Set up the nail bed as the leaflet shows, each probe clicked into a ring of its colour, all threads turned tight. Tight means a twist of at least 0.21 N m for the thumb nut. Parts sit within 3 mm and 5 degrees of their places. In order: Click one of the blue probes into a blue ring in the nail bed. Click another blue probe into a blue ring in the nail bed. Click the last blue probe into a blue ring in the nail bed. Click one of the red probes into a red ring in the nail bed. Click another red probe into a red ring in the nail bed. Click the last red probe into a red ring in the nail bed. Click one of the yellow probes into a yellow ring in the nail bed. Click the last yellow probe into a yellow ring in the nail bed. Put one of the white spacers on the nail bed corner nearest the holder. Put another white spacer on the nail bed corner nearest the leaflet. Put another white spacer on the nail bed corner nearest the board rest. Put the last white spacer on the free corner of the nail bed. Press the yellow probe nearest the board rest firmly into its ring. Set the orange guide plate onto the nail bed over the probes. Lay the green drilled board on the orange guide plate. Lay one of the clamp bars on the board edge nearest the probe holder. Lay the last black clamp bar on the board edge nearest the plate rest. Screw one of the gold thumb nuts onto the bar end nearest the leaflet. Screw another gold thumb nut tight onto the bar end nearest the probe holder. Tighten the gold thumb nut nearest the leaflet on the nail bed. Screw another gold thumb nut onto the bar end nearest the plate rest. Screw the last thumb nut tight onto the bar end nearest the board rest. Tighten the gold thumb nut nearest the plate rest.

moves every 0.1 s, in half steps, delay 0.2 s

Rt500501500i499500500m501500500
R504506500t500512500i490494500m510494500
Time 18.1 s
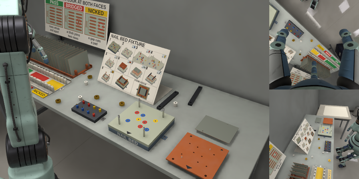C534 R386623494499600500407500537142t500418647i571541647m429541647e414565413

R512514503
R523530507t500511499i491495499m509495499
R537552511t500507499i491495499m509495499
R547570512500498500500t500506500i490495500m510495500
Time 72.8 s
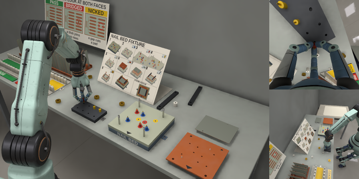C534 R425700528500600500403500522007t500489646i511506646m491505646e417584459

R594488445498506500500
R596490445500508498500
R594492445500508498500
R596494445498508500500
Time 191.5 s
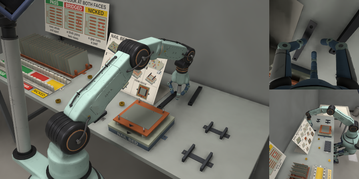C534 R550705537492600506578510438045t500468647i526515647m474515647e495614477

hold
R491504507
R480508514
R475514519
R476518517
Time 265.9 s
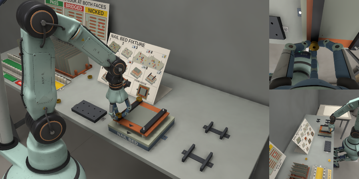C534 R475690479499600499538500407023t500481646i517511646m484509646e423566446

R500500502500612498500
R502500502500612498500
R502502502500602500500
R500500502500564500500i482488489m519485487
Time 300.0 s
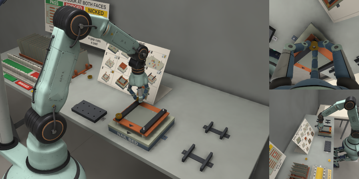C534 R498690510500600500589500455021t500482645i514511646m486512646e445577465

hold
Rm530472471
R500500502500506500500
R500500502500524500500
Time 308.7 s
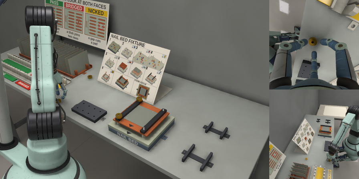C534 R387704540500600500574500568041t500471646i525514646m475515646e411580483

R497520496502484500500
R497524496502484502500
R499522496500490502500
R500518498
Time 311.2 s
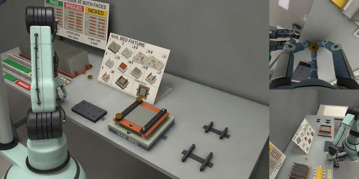C534 R388708537499600500561500579023t500481646i515509646m482510646e411580484

R584474442500458500500t500515493i481490489m521489488
R586474442498458500500t500517491i479488487m523487486
R586474440498458498500t500519490i477487485m525486484
R586474440498456498500
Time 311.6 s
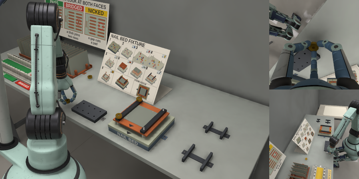C534 R405702525499600501536499593023t500481646i515509646m482510646e419574472

R586474440498456498500
R586476440498458498500
R588474440498458498500
R586474440498458500500
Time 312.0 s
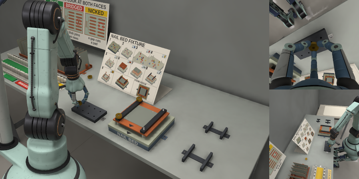C534 R424696513499600501504499600022t500481645i515509645m482510646e423568457

R588474440498456500500
R588474440498456498500
R586474442498458498500
R586474440498458498500
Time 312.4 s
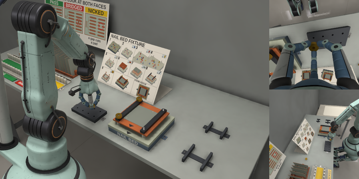C534 R443691499499600501472499596022t500481645i515509645m482510646e422566444

R586474442498456498500
R588474440498456498500
R588474440498458498500
R588474442498458498500
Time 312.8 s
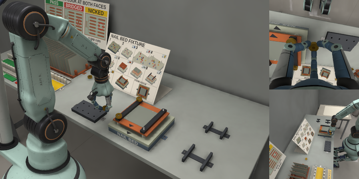C534 R461685487499600501443499582022t500481645i515509645m482510646e417565439

R588474440498456498500
R588474440498456498500
R588476440498456498500i477488486
R588480440498456500500
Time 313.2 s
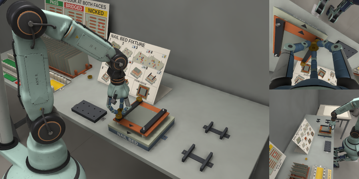C534 R480680474499600501420499560022t500481645i515509645m482510646e417565442

R588488442498454500500
R570514454498452498500
R551540466498452498500
R526546483498468498500
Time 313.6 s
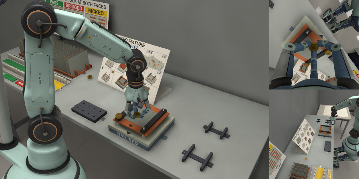C534 R498677461499600501404499529022t500481645i515509645m482510646e425566446

R509536495500484498500
R500520500
Rt499516492i480490488m523488486
R500500500498500500500t499512495i484493492m519490490
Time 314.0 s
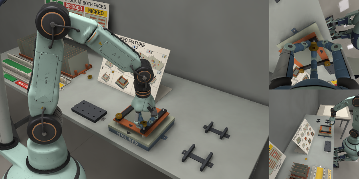C534 R502685458500600501400500509022t500481645i515509645m482510646e435569448

hold
hold
Rt499513494
hold
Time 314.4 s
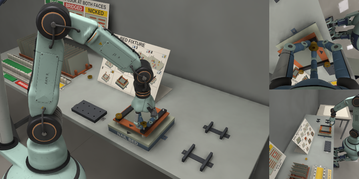C534 R502686458500600500400500509023t500481646i515509646m482510646e435569448

hold
R500504498502500498500t499512494i485492492m518491490
R502508498504502499500i486493493m517491491
R500512498t499511495
R500514500t499511495m516491491
R500512500t499510495i487493493m516492492
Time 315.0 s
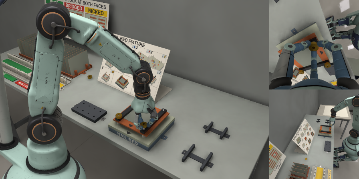C534 R503686458501600501400500509023t500481646i515509646m482510646e435569448

R500510500t499510495
R500506500500506500500
R500502500500518500500
R498500502500554500500
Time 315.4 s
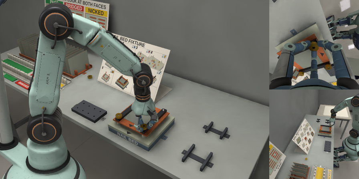C534 R503689458500600502400500510023t500481645i516509646m482510646e437569449

R498500502500590500500
R498500502500608500500
R500500502500610500500t499513494i483493491m517489490
R500500502500614500500t499514493i481492490m519488489
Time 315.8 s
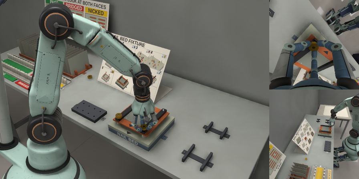C534 R502689458501600501412500547023t500481645i516509646m483511646e437569449

R500500502500612500500t499515493i480491489m520487488
R500500504500614500500t499515493
R501500504500612500500t499515493
R502500502500612500500t499515493
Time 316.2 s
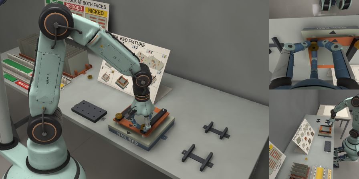C534 R502689458501600500475500597023t500481645i516509646m482510646e437569449

R502500502500614500500
R502500502500612500500
R502500502500612500500
R504500500500612500500
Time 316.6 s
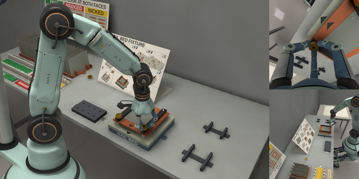C534 R502689458501600499556500583023t500481645i516509646m482510646e437569449

R504500500500612500500
R502500500500612500500
R502500498500612500500
R502500498500612500500
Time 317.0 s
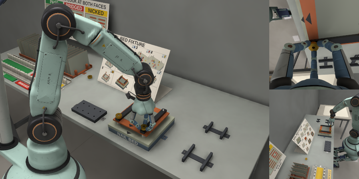C534 R503690459499600499599501515023t500481646i515509646m482510646e438570449

R502500498500614500500
R502500498500614500500
R500500498500610500500
R500500498500612500500
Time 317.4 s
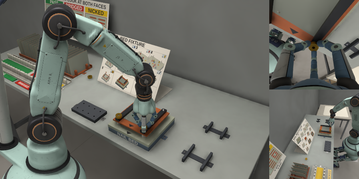C534 R503690458498600500576501435023t500481645i515509646m482510646e439570449

R500500498500614500500
R500500498500612500500
R500500498498612500500
R498500498498612500500
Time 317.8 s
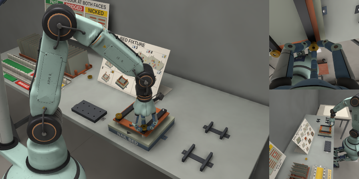C534 R503690458498600502503502400023t500481645i515509646m482510646e439570449

R498500500500612500500
R498500500500612500500
R498500500500604500500
R500500500500566500500t499515493i481492490
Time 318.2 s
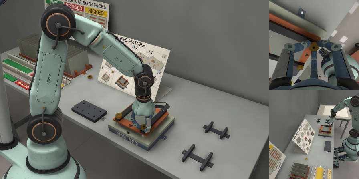C534 R503690458499600502428501431023t500481645i516509646m482510646e438570449

R500500500500524500500
Rt499512494i484494492m517488490
Rt499510496i488495495m514490492
Rt499507497i491496496m511492494
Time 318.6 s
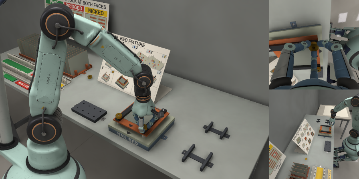C534 R503690458500600502403501474023t500481645i515509646m482510646e438569449

Rt500503499i497499499m504498498
R500500502498498500500t500499500i501500500m500501500
R502500502498492500500t500497500i502501500m498502500
R501500504498478500500m498501500
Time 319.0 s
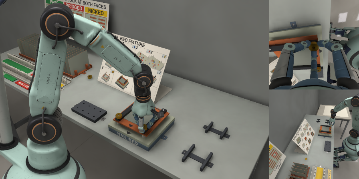C534 R503690458500600502403501474024t500480646i516510646m481511646e438569449

R500500502498440500500
R500500502500402500500m500499500
R500500502500386500500m501500500
R500500500500382500500i502501500
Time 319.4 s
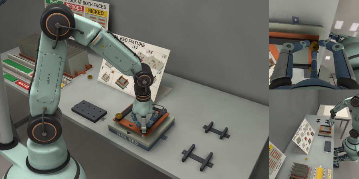C534 R503690458500600500417500445029t500477646i518511646m479512646e438570449

R500498500500382500500i503501500
R500500500500382500500i502501499
R500500500500382500500t500499500i502501500m499500500
R500500500500384500500i501500500
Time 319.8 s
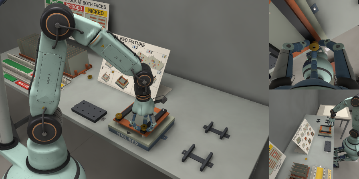C534 R503689458500600500490500400030t500477646i520512646m480512646e438569449

R500500500500382500500
R500500500500380500500t500499501
R500500500500380500500t500499501m499501501
R500500500500384500500t500499501
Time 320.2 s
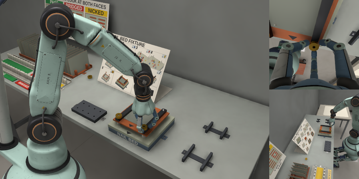C534 R503689458500600501571500429032t500477646i521512646m479512646e438569449

R500500500498384500500t500499500
R500500500498382500500
R500500500500380500500
R500500500500382502500
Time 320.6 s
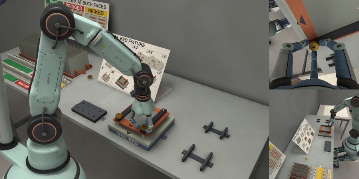C534 R503689458500600500600500510034t500475647i521512646m478513647e438569449

R500500500500382500500
R500500500500382500500
R500500500500382500500
R500500500500382500500
